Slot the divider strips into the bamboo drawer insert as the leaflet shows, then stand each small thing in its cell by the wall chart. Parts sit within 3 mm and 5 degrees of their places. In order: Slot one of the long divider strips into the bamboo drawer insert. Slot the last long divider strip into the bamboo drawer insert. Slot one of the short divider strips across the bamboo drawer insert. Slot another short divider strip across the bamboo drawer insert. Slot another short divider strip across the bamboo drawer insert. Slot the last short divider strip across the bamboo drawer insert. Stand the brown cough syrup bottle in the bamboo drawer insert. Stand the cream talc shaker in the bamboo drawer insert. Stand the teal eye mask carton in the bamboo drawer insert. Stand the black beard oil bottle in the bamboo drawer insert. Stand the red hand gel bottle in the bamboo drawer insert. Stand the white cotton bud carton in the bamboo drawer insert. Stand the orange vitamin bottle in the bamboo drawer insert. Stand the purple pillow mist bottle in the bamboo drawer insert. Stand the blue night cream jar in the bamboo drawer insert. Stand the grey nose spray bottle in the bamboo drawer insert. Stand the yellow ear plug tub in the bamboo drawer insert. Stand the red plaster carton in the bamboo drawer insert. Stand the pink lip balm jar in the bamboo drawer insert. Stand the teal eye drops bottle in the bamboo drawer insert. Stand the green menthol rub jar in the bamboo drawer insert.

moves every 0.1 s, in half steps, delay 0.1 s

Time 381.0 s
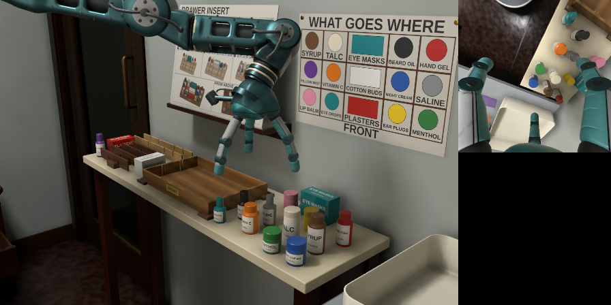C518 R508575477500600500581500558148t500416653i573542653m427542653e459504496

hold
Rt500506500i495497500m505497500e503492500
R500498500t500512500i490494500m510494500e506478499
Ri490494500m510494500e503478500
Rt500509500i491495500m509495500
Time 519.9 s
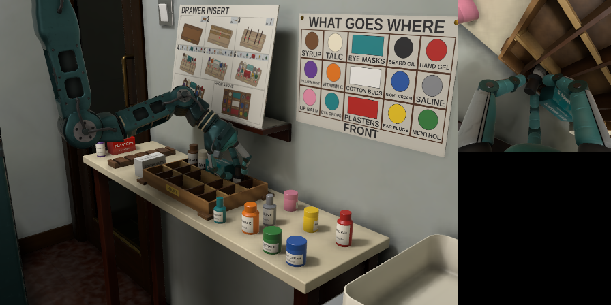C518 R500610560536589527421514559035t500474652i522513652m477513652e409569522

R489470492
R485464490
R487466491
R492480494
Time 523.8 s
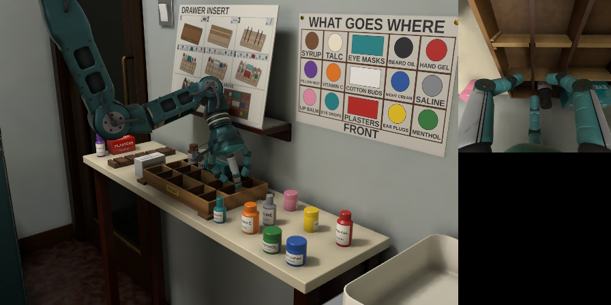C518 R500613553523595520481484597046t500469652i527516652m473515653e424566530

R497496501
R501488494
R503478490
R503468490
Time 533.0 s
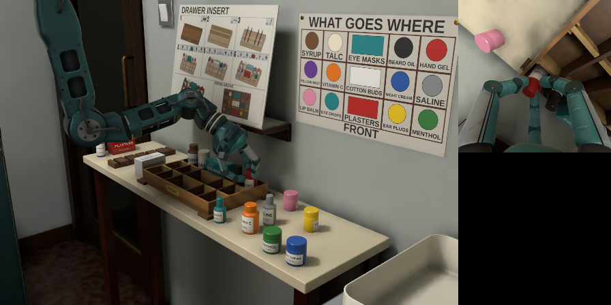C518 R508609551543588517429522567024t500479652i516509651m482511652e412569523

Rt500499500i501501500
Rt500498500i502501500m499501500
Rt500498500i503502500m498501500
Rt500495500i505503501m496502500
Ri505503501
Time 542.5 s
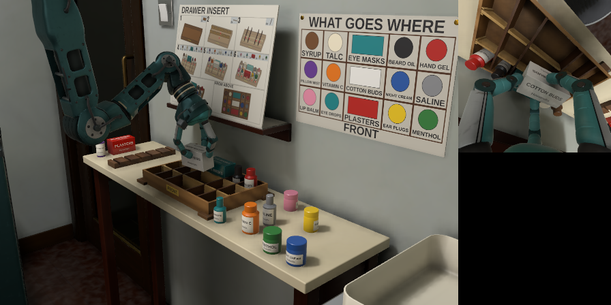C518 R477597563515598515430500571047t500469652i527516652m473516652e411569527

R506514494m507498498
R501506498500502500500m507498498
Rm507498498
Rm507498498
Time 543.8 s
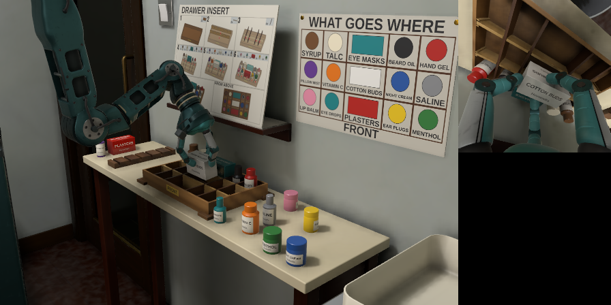C518 R479604562518597515437499577046t500469652i527516652m473516652e410569525

R500538500m507498499
R500524500m507498498
Rm507498498
Ri493497498m507498498
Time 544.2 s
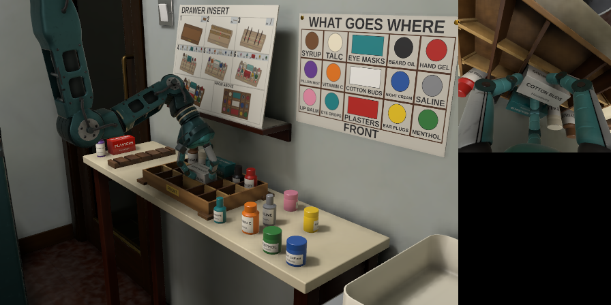C518 R479612562518597516437499577046t500469652i527516652m472516653e408569524

Rm507498498
Rm507498498
Rt500503499i495498499m506498499
Rt500501500i498499500m502499500
Rt500499500i501500500m499500500
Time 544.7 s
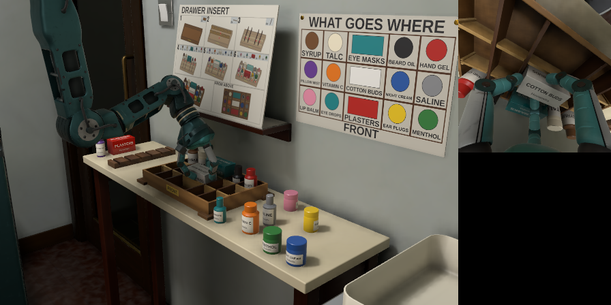C518 R479612562518597516437499577046t500469652i527515652m472516653e408569524

Rt500499500i501501500m499501500
Rt500498500i502501500m499501500
Rt500497500i503502501m499501500
Rt500494500i507504501m495503499
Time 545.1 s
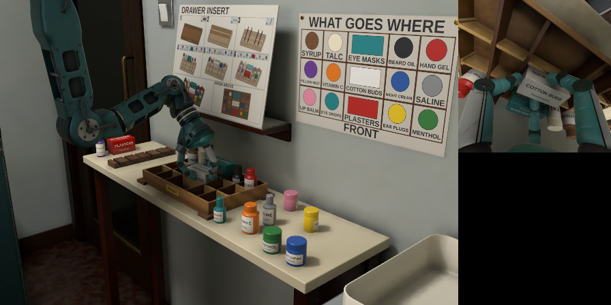C518 R479612562518597516437499577049t500467653i527516651m470517654e408569524

Rt500490500i513508501m490506499
Ri516509501m492505499
Ri517510501m496502499
R498504499i516509501
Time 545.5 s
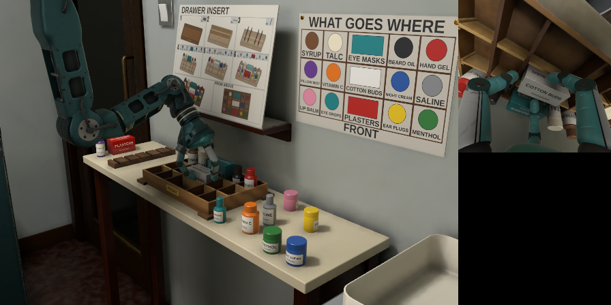C518 R479612562518597516437499577064t500458653i531518651m462522653e408569524

hold
R502498501i498499500
R502488501i493496500
R500476500
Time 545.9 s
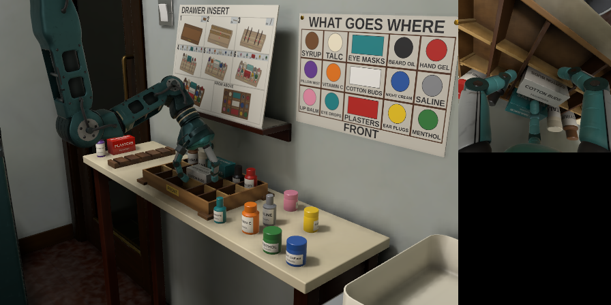C518 R479613562518597516437499577077t500456653i545526652m462522652e408569524

R500472500
R500474500
R500484500
hold
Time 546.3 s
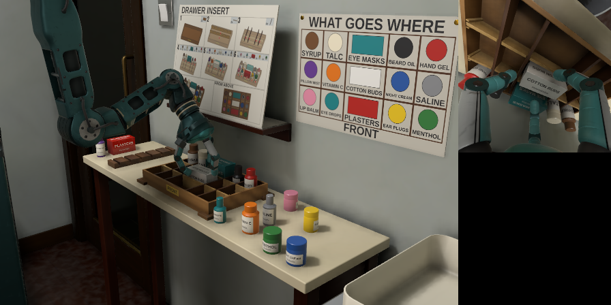C518 R479608562518597516437499577072t500456653i539522652m462522652e409569524

hold
hold
hold
R506490489499498502500t500506500i495497500m504497500
R513482475496496503500t500511500i491495500m509495500
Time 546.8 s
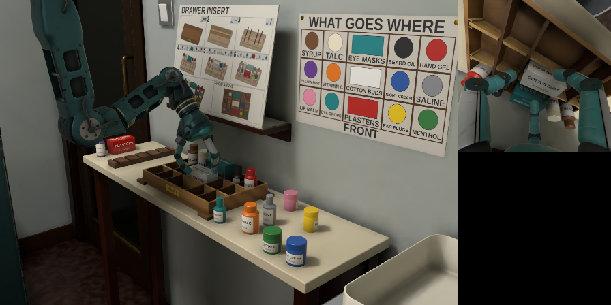C518 R478607561518597516437499577071t500456653i538522652m462522652e409569524

R525484452496494503500t500512500i490494500m510494500
R534494432494490503500t500512500i490494500m510494500
R539500414493488505500t500506500i492495500m505497500
R541500409492488507500t500504500i496498500m504498500
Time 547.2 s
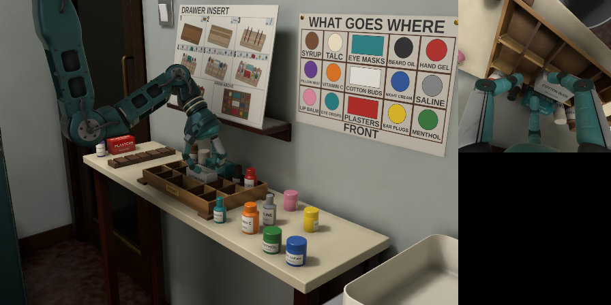C518 R484604550514598513432500573045t500470653i528516652m473516652e410569524

R544498408490488506500i499500500m501500500
R544496408490486506500t500506498i496497498m505497498
R546494409490486506500t500501500i498499500m501499500
R545492406491486504500t500503499i497498499m503498499
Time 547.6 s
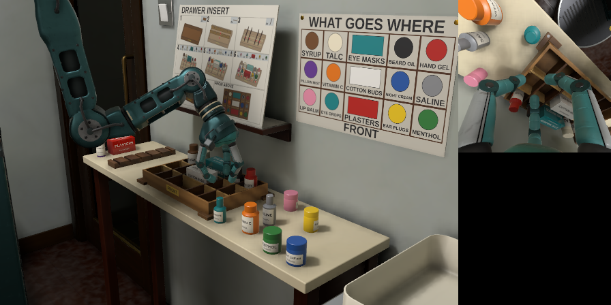C518 R493604531508599508425500567037t500475652i524514652m476514651e414569523

R545490406493486505500t500505498i493496498m507496498
R544488408492486507500t500498501i501500501m500500501
R540486415492486507500t500497501
R536490424493488505500
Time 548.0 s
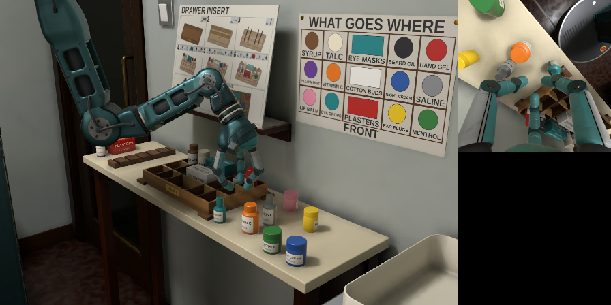C518 R503602512502600504419500559031t500476652i520512651m479512651e424567520

R527500444494492503500
R516510465495494502500
R507510486
hold
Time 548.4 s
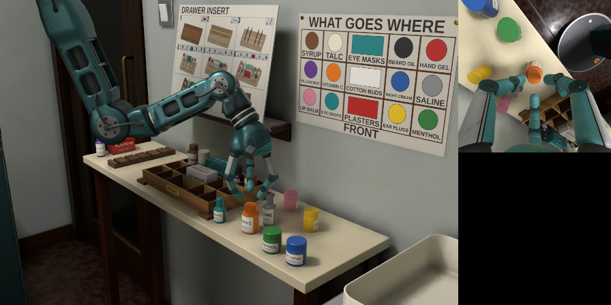C518 R508602501500600500416500554037t500474652i523513653m477513652e430565517

R500500500
hold
hold
R500520500
R502538501
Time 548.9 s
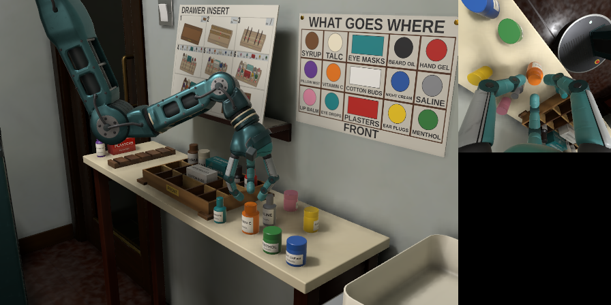C518 R508602501500600500416500553037t500474652i523513653m477513652e430565517

R500542500
R500530500
R500516500
hold
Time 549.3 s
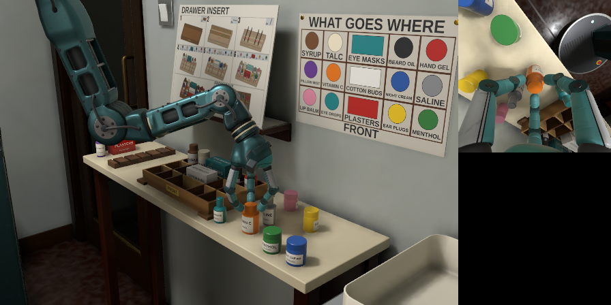C518 R508609501500600500416500554037t500474652i523513653m477513652e429565517

hold
Rt500503500i497499500m502499500
Rt500505500i496497500m504498500
Rt500505500
Rt500505500i495497500m504498500
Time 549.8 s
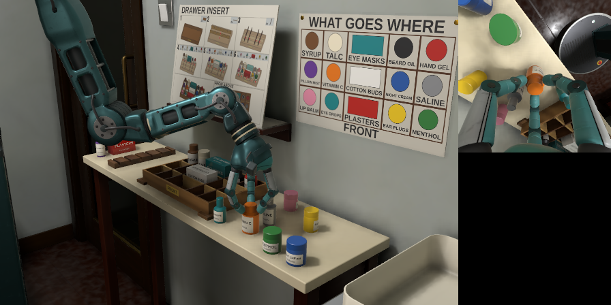C518 R508610501500600500416500554031t500477652i521512653m479512652e429565517

Rt500501500i499499500m502499500
Rt500505498i493496497m507496497
Rt500510495i486492492m514492492
Rt500514493i481489489m519489489
R500496500
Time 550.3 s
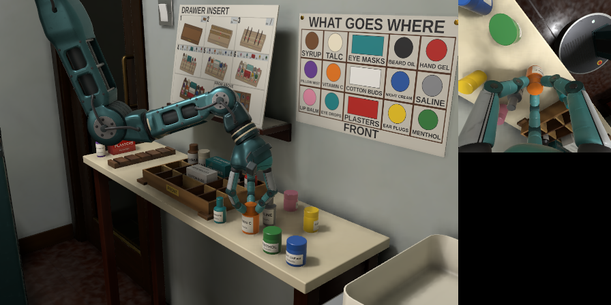C518 R508610501500600500416500554024t500480652i518510652m482511652e429565517

R500476500t500515492i480488488m520488488
R498452504t500516492i479488487m521488487
R492426516500498500500i478487487m522487487
R484410530499494502500i478487486
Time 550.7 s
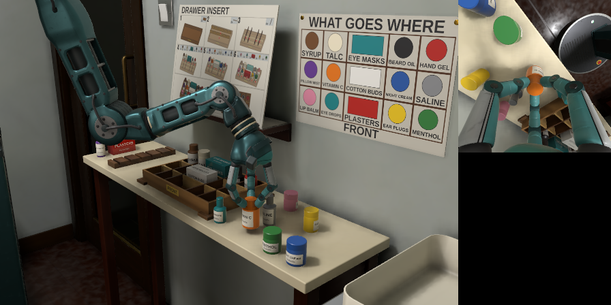C518 R508606501500600500416500554023t500481651i517510651m482510651e429565517

R475406548499490502500t500517491i477487486m523487486
R466414564497488501500
R458432580497486501500
R451448589499484502500
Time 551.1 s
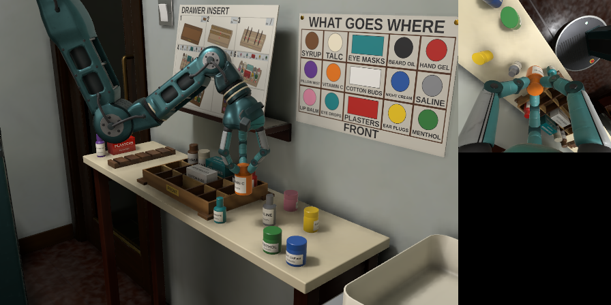C518 R503587510501600499413501549022t500481651i517510651m482510651e431565519

R447472596501484503500
R446494598501484503500
R444514597501484503500
R444526597503484504500
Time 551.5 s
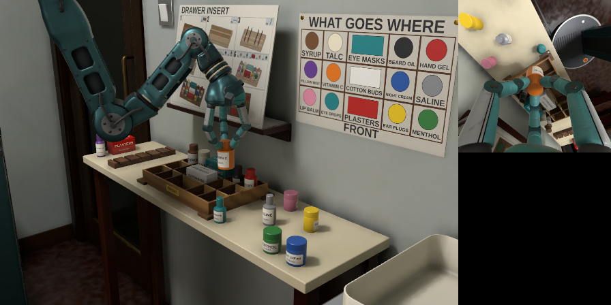C518 R493580529501600498408502538022t500482651i517510651m482510651e427566525

R444530597504484502500
R445530595504484502500
R445528595504484502500
R446524598504484502500
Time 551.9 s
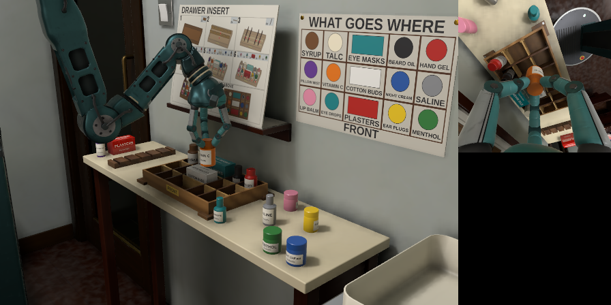C518 R481586549500600499404500527022t500482651i517510651m482510651e418568528

R446518598504484502500
R450514598504484502500
R460516589503486499500
R469520576501488498500
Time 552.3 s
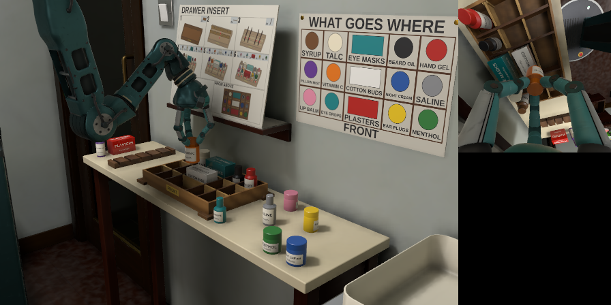C518 R469590569499600500401499516022t500482651i517510651m482510651e414568531

R481528549500490500500
R490532527
R497524510
hold
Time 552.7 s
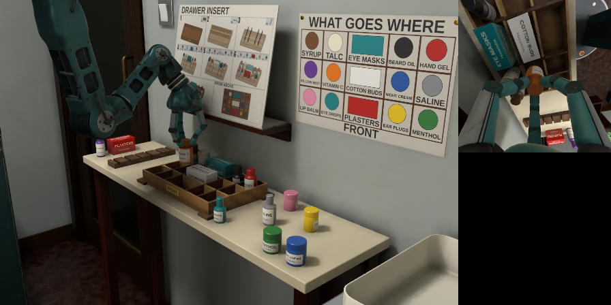C518 R464596581500600500400500509022t500482651i517510651m482510651e413567534

hold
hold
hold
R503520499
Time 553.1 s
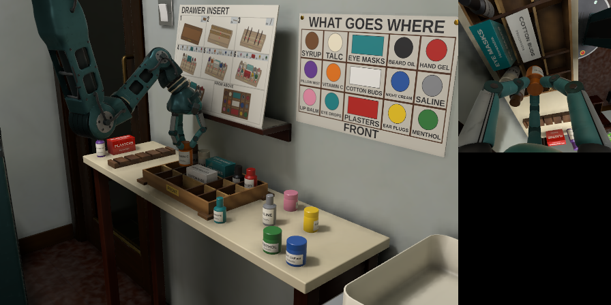C518 R464597581500600500400500509022t500482651i517510651m482510651e413568534

R504540500
R503552499
R500550500
R498538499
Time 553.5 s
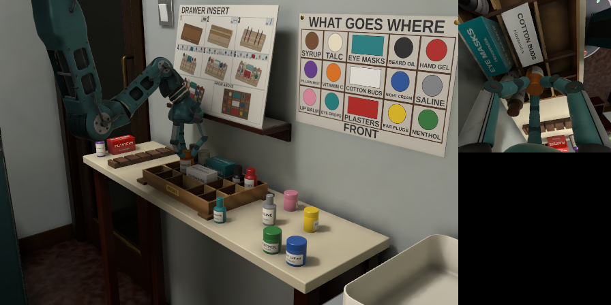C518 R465604581499600500400499509022t500482651i517510651m482510651e412568532

R500524500
R500510500
R500504500
hold
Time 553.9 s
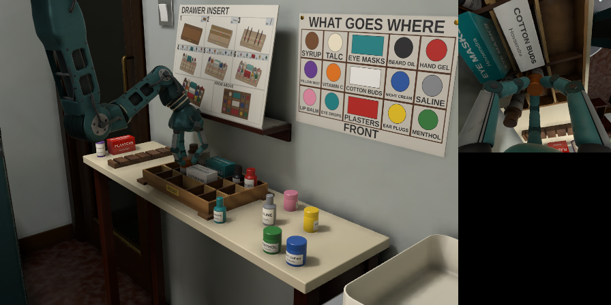C518 R465609581500600500400500509022t500482651i517510651m482510651e411568530

hold
Rt500509496i488493494m513493494
Rt500501500i499500500m501500500
Rt500499500i501500500m499500500
Rt500498500i501501500m499501500
Ri501501500m499501500
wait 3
R500488500t500499501i499499500m501499500
R500470500t500502499i495497498m505497498
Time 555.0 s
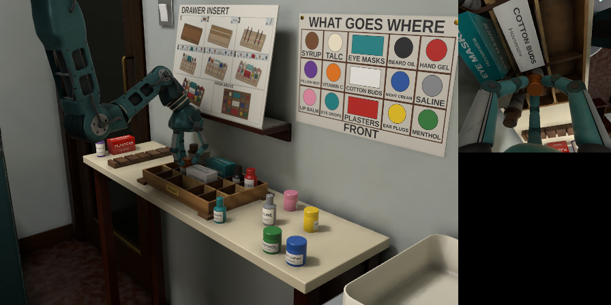C518 R465610581500600500400500509028t500479651i519511652m480512652e411568530

R492460507t500505498i491495496m509495496
R476466519499500502500i493496497m507496497
R454480537498498504500t500497502i504503502m497502502
R431490554498496504500
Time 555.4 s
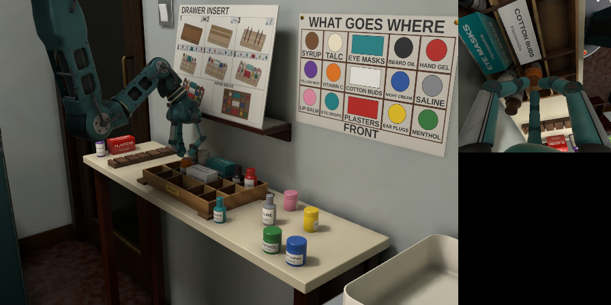C518 R463603583499600500400499509015t500482650i513507649m486508649e412568532

R416498564498496504500
R412500569498496504500
R411500570501496503500
R412498569502494501500
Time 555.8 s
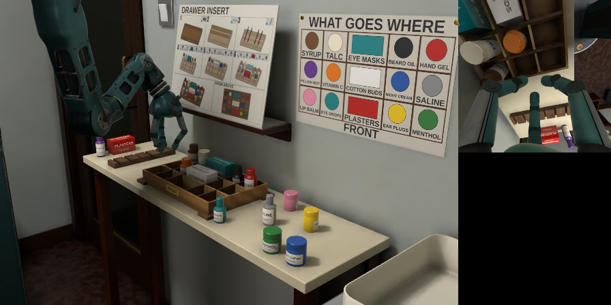C518 R446602595498600499400498507028t500478653i519511652m481511652e410567538

R410496568504492502500
R410494568504492500500
R410494568507492499500
R412494569507492499500
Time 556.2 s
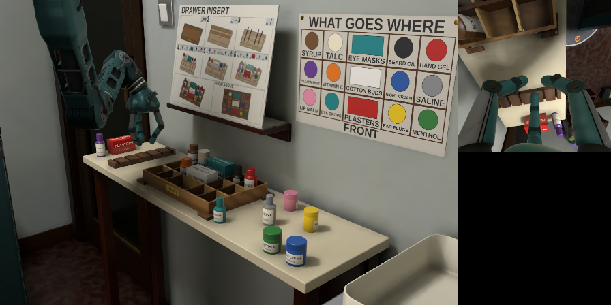C518 R428601609498600500400498502028t500477653i519511652m481511652e406565547

R412494569504492500500
R411492571503492499500
R413488571501494498500
R414486572498494499500
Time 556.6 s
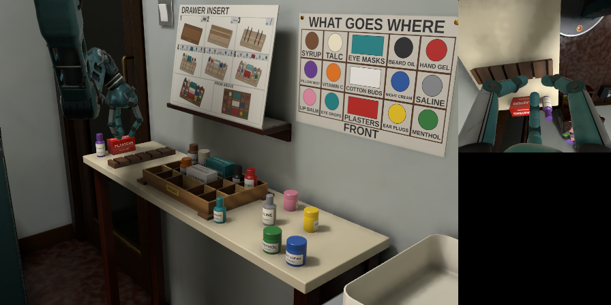C518 R409600623499600503400499496028t500477653i519511652m481511652e399560558

R415486571497494501500
R419490568497494501500
R433498558497496501500
R454510539497498501500
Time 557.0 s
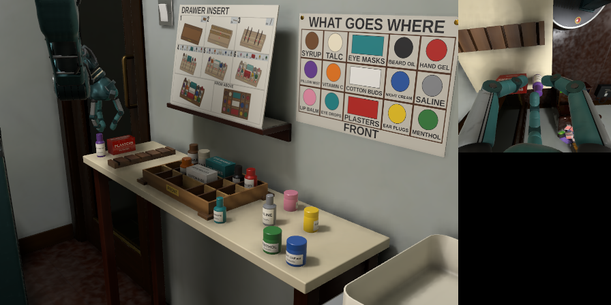C518 R391598638500600501400500492028t500477653i519511652m481511652e389550572

R475514521
hold
R499500502
hold
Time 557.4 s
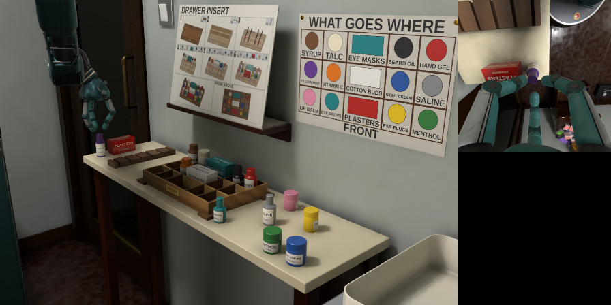C518 R384600644500600500400500491028t500477653i519511652m481511652e385543579

hold
hold
R503520504
R505538507
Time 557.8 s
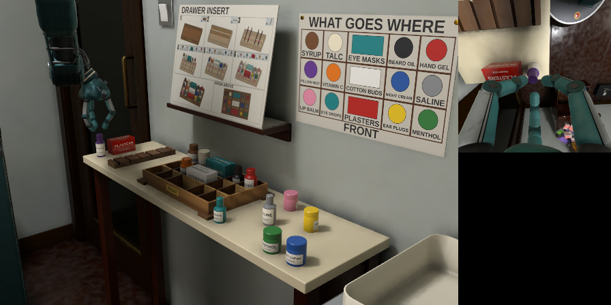C518 R384600644500600500400500491028t500477653i519511652m481511652e386543579

R503540506
R501530503
R500518500
hold
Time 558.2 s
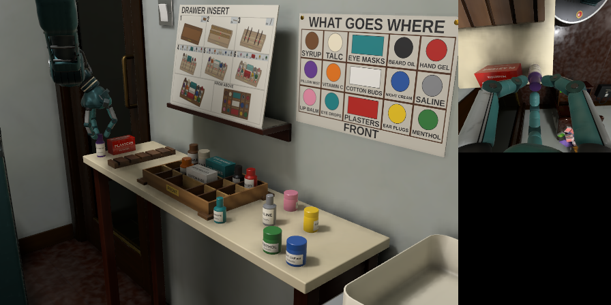C518 R385607645500600500400500491028t500477653i519511652m481511652e386541580

hold
Rt500503500i498499500m502499500
Rt500506500i496498500m504498500
hold
Rt500505500i496498500m504498500
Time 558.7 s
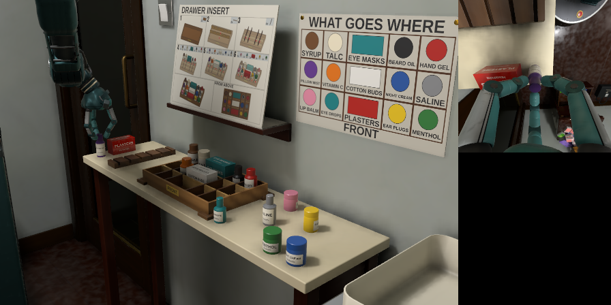C518 R385607645500600500400500491025t500480653i518510652m482510652e386541580

Rt500501499i499499499m501499499
Rt500507496i491495495m508495495
Rt500509495i489493493m510494494
Rt500509496m510494495
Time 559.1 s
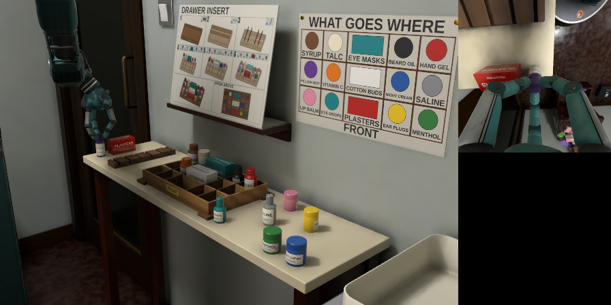C518 R385607645500600500400500491018t500483652i516509652m485508651e386541580

R500498500t500512495i485491492m514492493
R504484497t500515492i481489489m517490490
R510470494498498499500
R529468479496500500500i482489489
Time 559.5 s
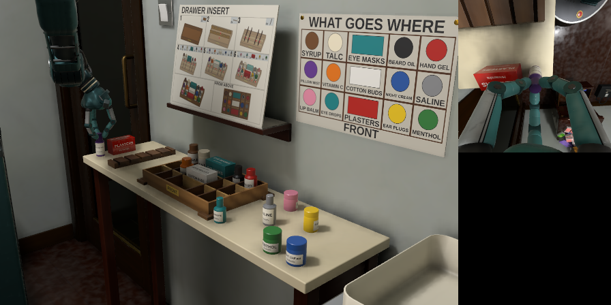C518 R385606645500600500400500491015t500485652i515509651m487508651e386542580

R548474464496500500500t500513493i482490490m516491491
R569482451496502500500t500514493i481489489m517490490
R581488441496502500500t500516491i479488487m519489488
R587492433t500518490i477486485m521488486
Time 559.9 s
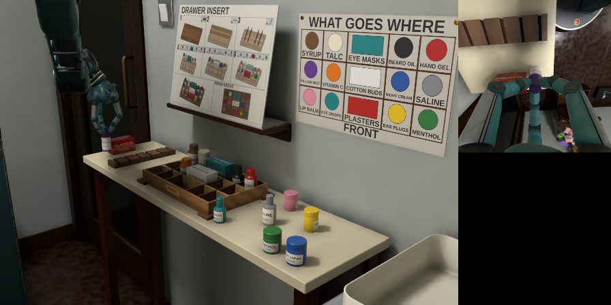C518 R392601640500600498400500491015t500485651i515509651m487508651e391549574

R587490430501502498500t500519489i476486484m522487485
R586488432504506497500
R586486432505508498500
R587486433505510498500
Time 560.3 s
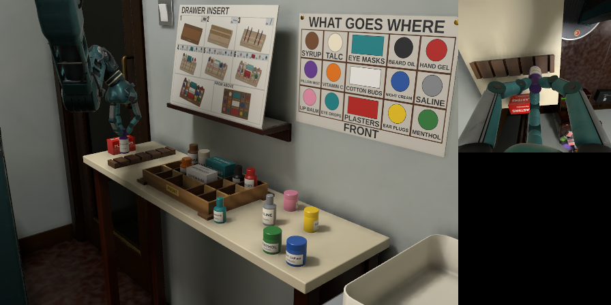C518 R412599625500600498400500493015t500485651i515508651m487508651e400559561

R586486435504510500500
R588484436504510502500
R587484438502510501500
R586482435498510499500t500516492i479488487m519489488
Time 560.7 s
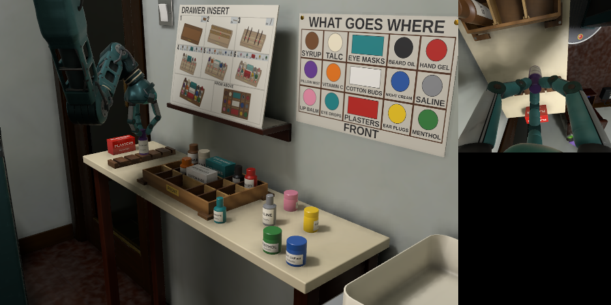C518 R431595611499600502400499500015t500485651i515508651m487508651e407564550

R584482436496510498500t500517490i477487485m521488486
R580486438496508498500t500515492i480488488m518490489
R571494443496506498500t500517490i477487485m521488486
R552504457498504499500t500519490i476486484m522488485
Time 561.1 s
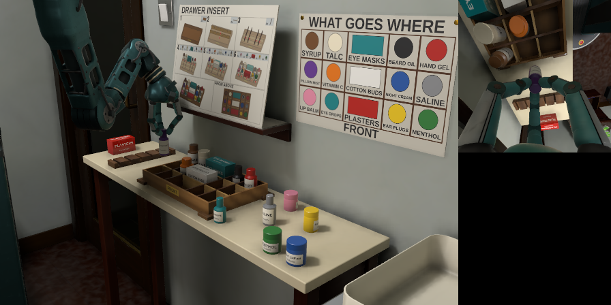C518 R448592598499600501400499507015t500485651i515508651m487508651e412565543

R532514474498502499500t500516492i479488487m519489488
R515512488t500512494i483490490m515492491
hold
Rm515492492
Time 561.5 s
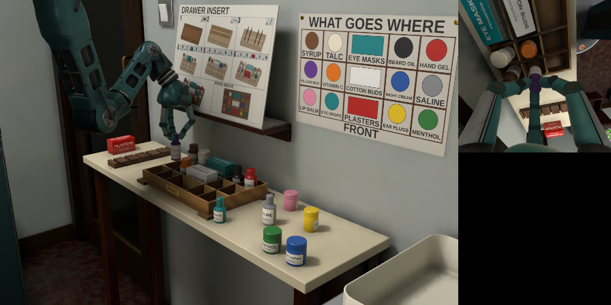C518 R456594591500600500400500509015t500485651i515508651m487508651e413566540

Rm515492492
hold
hold
R500520500501500498500
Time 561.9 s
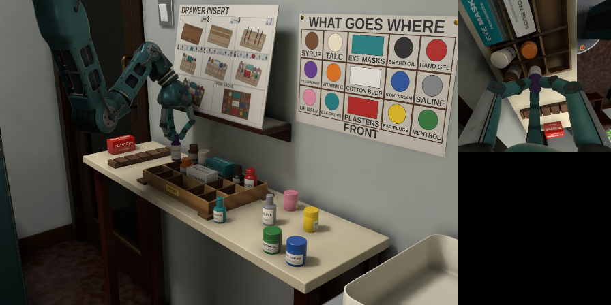C518 R456594591500600500400500509015t500485651i515508651m487508651e413566540

R499540502
R498552499501500498500i484490491
R498550499t500513494i483490490m516491491
R498538499m516492491
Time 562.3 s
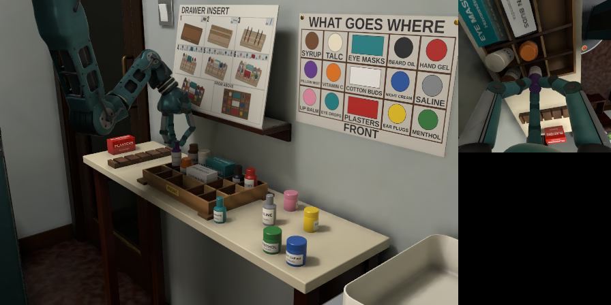C518 R456601592501600500400501509015t500485651i515509651m487508651e412567537

R500524500t500512494i484490491m515492492
R500512500m514492492
R500504500i484490491m514493492
Ri485490491m514493492
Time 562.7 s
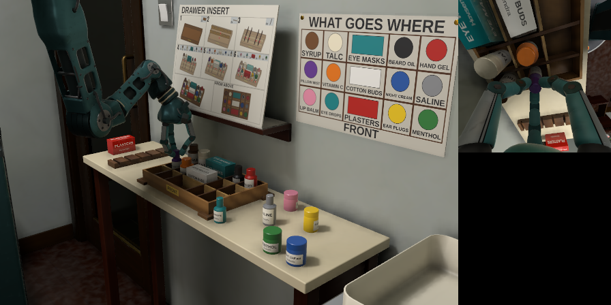C518 R456607592501600501400501509015t500485652i515509651m487508651e411567535

Rm514493492
Rt500509496i488493494m511495495
Rt500503498i496497498m504498498
Rt500499500i501500500m499500500
Rt500499500m499501500
Rt500498500i501501500m498501500
Ri501501500
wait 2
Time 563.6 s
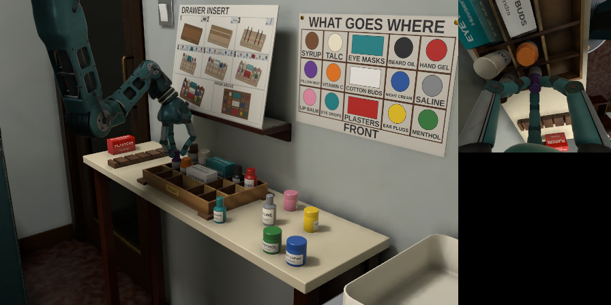C518 R456607592501600501400501509021t500482652i517510652m484509651e411567535

R500496500t500498500i501501500m498501500
R500480500t500491500i507504500m492504500
R504464497t500486501i511506501m488507501
R511462483500504500500
R521472464500506500500t500493500
